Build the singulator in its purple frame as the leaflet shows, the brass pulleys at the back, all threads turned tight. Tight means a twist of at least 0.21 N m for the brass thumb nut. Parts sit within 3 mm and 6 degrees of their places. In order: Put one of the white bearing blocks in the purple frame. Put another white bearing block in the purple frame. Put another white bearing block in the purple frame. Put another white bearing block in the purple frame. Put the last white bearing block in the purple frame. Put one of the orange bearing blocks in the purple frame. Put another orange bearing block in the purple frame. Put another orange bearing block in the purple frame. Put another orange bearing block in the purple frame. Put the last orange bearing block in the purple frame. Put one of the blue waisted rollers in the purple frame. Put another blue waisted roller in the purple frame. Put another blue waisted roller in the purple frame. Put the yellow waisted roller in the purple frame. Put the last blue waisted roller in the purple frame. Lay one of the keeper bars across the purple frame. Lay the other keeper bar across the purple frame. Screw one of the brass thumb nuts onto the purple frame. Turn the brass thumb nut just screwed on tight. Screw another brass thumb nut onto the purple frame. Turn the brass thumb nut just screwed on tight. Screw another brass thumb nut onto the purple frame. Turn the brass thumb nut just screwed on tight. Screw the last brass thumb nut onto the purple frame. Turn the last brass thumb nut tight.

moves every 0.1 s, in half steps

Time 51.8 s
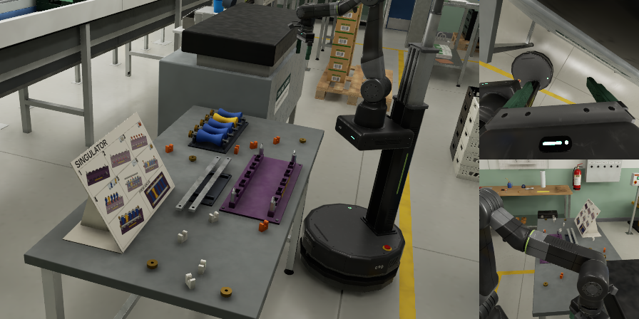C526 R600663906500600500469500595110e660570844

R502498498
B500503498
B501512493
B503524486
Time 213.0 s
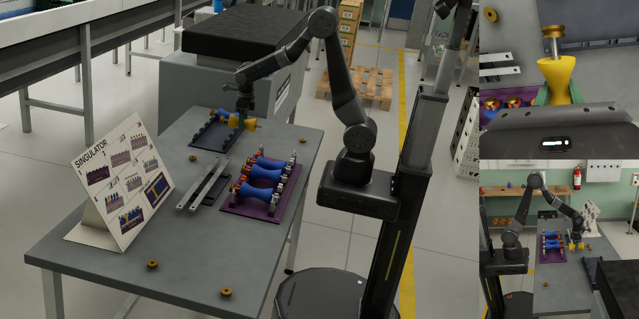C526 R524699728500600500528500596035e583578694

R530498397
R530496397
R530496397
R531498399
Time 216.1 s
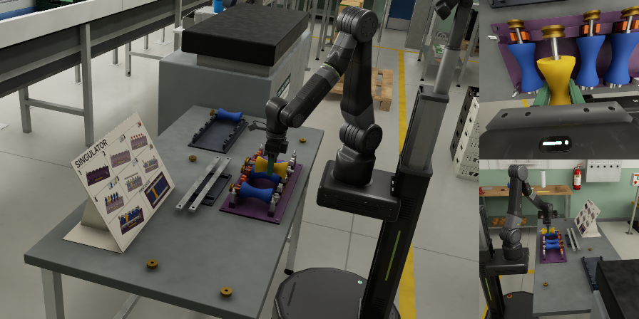C526 R548703644500600500528500596035e603572662

R473526508
R469548507
R475562507
R487552506
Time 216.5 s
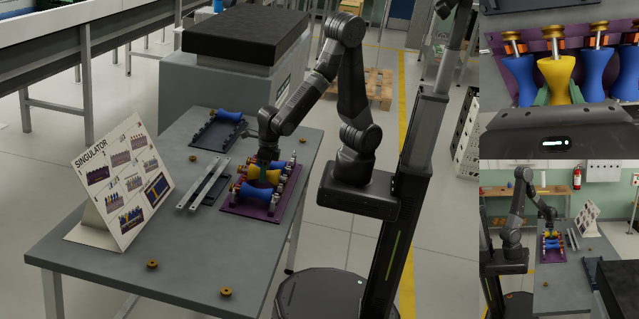C526 R542711645500600500527500596035e591577657

R497534503
R502524501
R502520501
R502510501
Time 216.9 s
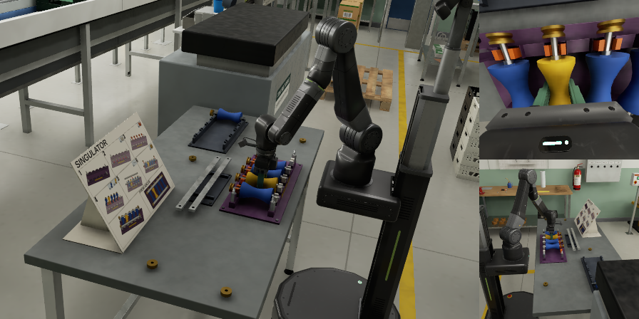C526 R541720645500600500527500596035e585580653

hold
hold
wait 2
R501500502498500501511
hold
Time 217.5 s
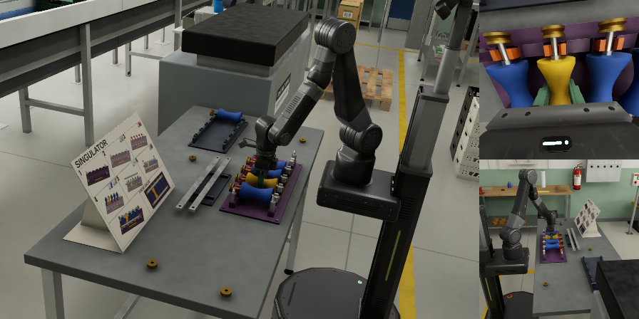C526 R541720645500600500528500596035e585581653

R502500501500500500500
hold
hold
hold
R501488502
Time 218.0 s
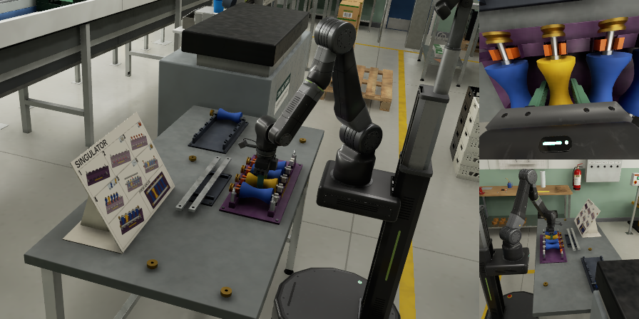C526 R541721645500600500528500596046e585581653

R501468502
R501442504
R502416506
R498414528
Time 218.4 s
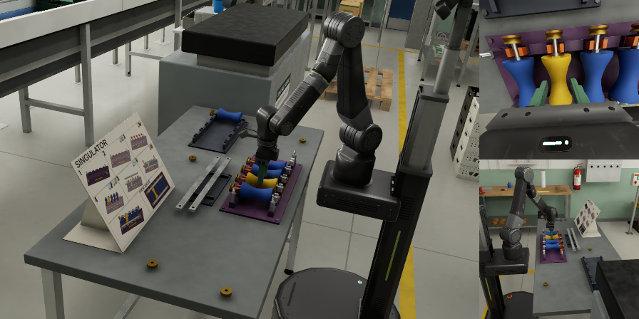C526 R541711646500600500528500596046e595575659

R491432561
R484458588
R482482601
R483496605
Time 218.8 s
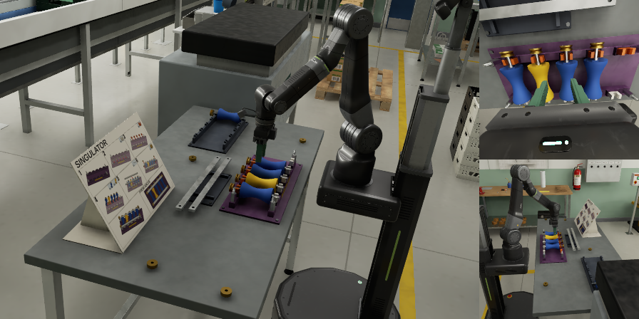C526 R538698663500600499528501596046e601571670

R484500607
R482500608
R482500608
R482500608
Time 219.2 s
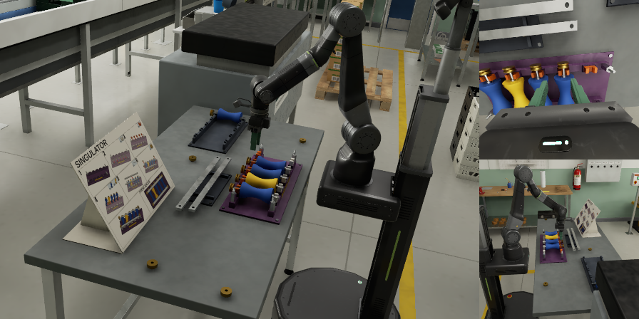C526 R534698686500600499528501596046e597572677

R484502607
R482502608
R482500608
R483500605
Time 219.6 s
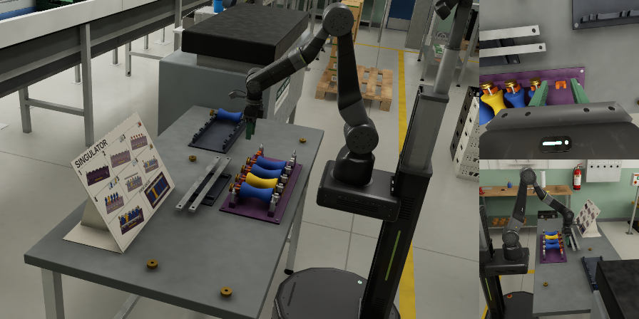C526 R530698710500600499528501596046e591574686

R483502605
R482502608
R482500608
R483500605
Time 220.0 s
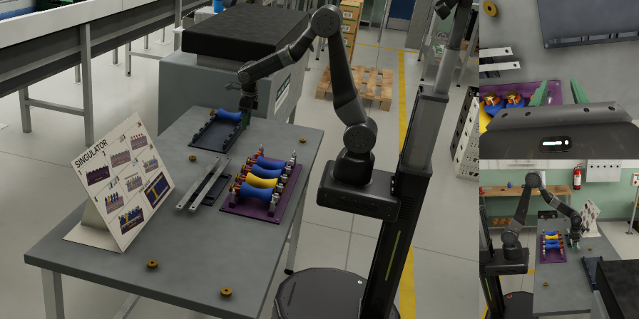C526 R525698734500600499528501596046e584578697

R483500605
R483500605
R483500603
R484498603
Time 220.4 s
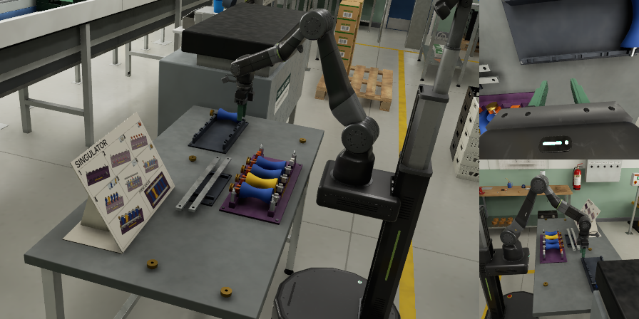C526 R521698757500600499527501596046e578584709

R484498603
R483498603
R483500603
R483500603
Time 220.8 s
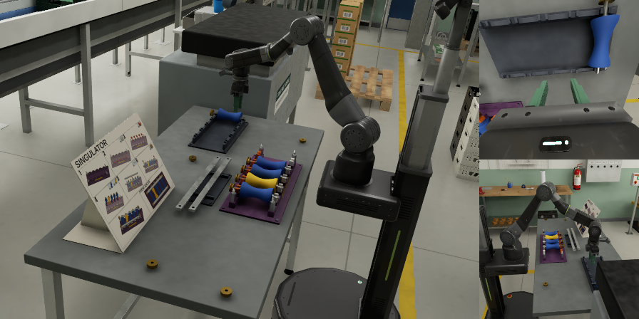C526 R517698778500600499527500596046e572593722

R483500603
R484506601
R485518596
R487530575
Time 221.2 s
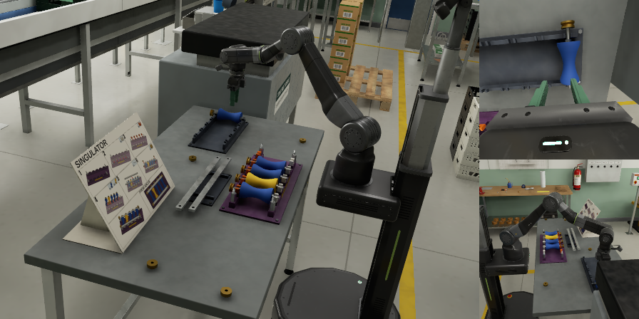C526 R513700804500600499528500596046e567607736

R494536542
R498528515
R501512502
hold
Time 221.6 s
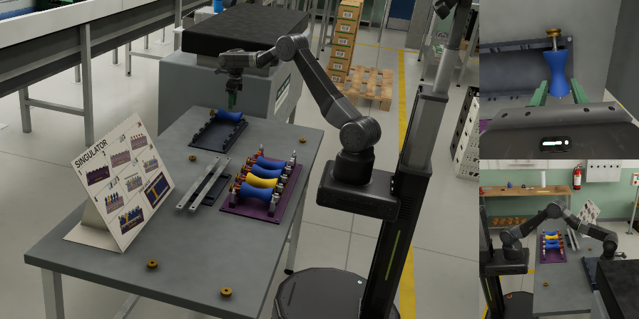C526 R512706810500600500527500596046e564614741

hold
hold
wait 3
R500496494
hold
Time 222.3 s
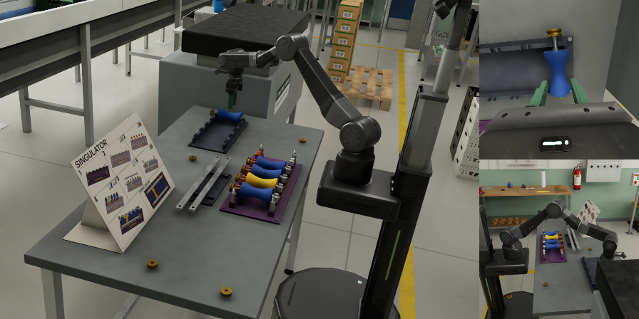C526 R512706809500600500528500596046e564613741

hold
hold
R496518495
R490540495
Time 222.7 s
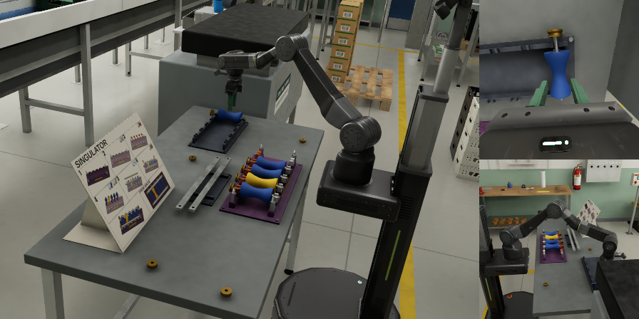C526 R511708809500600500528500596046e564614741

R493562496
R497568497
R501556498
R501534498
